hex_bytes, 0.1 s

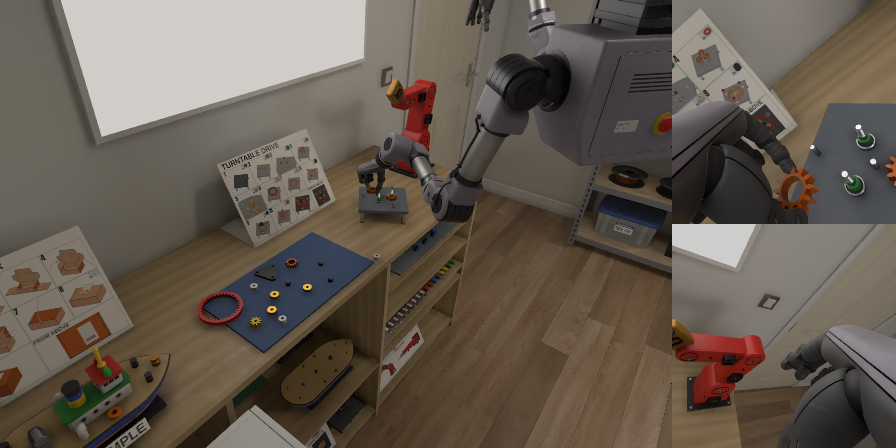R 462 247 1570, 0 100 0, -18 0 98, 96, tips 15 -12 123, 26 105 124, 5 106 125, -16 106 122, -40 102 103. L 128 755 1394, 1 100 1, 72 0 -69, 18, tips 14 -24 124, 22 -68 125, 5 -45 62, -12 -42 56, -28 -40 51. Base. Camera 891, 0 54 84, 100 0 0

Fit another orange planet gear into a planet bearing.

80080080080080080000080080080080080080080080080080080080080080080089880283A8087FC7B1F86800800800800800800800800800800800800800800800800800800
